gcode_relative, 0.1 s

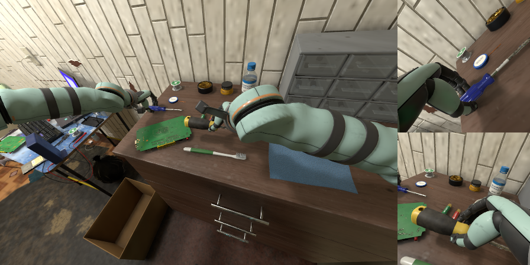R 549 130 77, 2 57 -82, 100 -3 0, 20, tips 12 22 104, 18 53 106, 4 55 105. L 652 421 17, 27 1 -96, -96 -6 -27, 21, tips 12 -22 104, 18 -55 105, 4 -56 105. Camera 268 33 369, 60 32 -73, 33 -93 -13

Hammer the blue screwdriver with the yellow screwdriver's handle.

T1 G91 G1 X0.0 Y0.0 Z0.0 A0.0 B0.0 C0.0 S5.0
T2 G91 G1 X0.0 Y0.0 Z0.0 A0.0 B0.0 C0.0 S14.2
T2 M100 (thumb) -0.3 -1.0 -0.1
T2 M100 (index) 0.0 1.6 0.0
T2 M100 (middle) 0.0 1.5 0.0
